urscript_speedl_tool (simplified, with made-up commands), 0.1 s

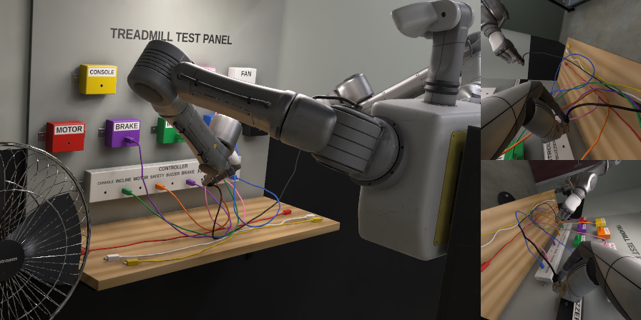R 190 340 2038, -45 71 54, -77 0 -64, 0, tips 17 40 133, 17 63 135, 7 49 68, -11 47 60. L -38 447 1789, -52 73 45, -67 -2 -75, 0, tips 17 -39 134, 18 -62 136, 7 -49 68, -11 -47 60. Base. Camera 588, 2 21 98, 100 -10 0

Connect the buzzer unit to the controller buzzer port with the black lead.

right: speedl(in_tool([-0.113, 0.008, 0.103, -0.21, 0.01, -0.22]), a=5)
right: rq_move(255)
right: set_thumb([0.000, 0.000, 0.000])
right: set_index([0.000, 0.000, 0.000])
right: set_middle([0.000, 0.000, 0.000])
right: set_ring([0.000, 0.000, 0.000])
left: speedl(in_tool([-0.067, -0.003, 0.166, 0.09, -0.04, 0.10]), a=5)
left: rq_move(255)
left: set_thumb([0.000, 0.000, 0.000])
left: set_index([0.000, 0.000, 0.000])
left: set_middle([0.000, 0.000, 0.000])
left: set_ring([0.000, 0.000, 0.000])
set_base([0.000, 0.000, 0.00])
